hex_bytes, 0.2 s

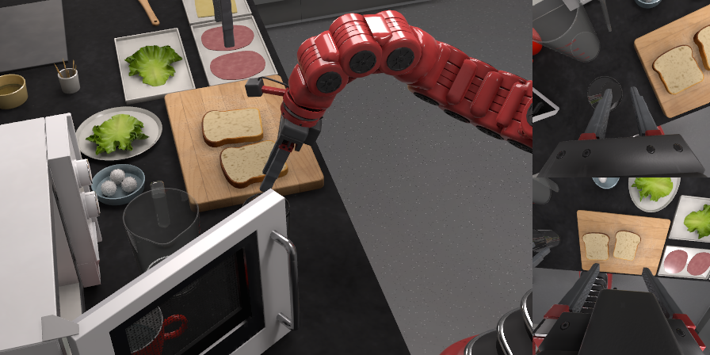R -122 814 1374, 0 100 0, -22 0 98, 80. L -52 952 1120, -40 92 1, 10 4 99, 34. Camera 1079, -4 65 76, 100 6 0

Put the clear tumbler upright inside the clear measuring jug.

8008008008008008000007AC7FF8D6800800800931
